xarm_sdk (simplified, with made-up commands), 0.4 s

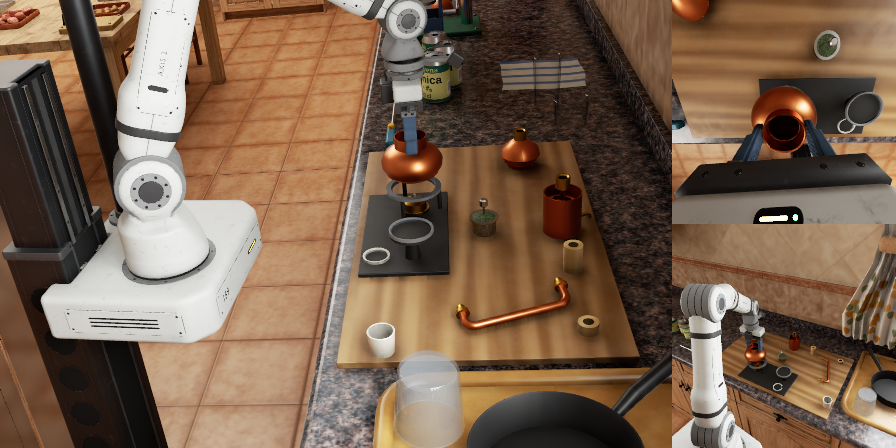R 471 198 159, 0 0 -100, 17 -98 0, 57. Camera 683 -1153 784, -23 84 -50, 97 20 -11
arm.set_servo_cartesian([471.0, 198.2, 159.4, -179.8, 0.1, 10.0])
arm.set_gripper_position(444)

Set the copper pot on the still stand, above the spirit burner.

arm.set_servo_cartesian([471.1, 192.7, 149.5, -179.8, 0.1, 9.5])
arm.set_gripper_position(367)
